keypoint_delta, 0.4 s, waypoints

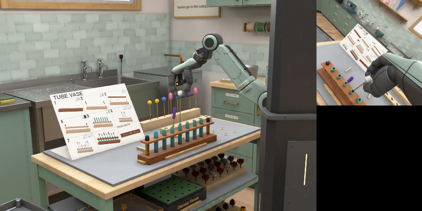R 94 317 1659, -6 100 1, -86 -6 51, 18, tips 19 38 148, 30 76 150, 8 74 150, -13 50 70. Base. Camera 592, 0 22 98, 100 1 0

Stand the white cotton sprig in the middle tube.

R509570491477500517503499502t501504499i500497499m500498499r500500501 B500500500
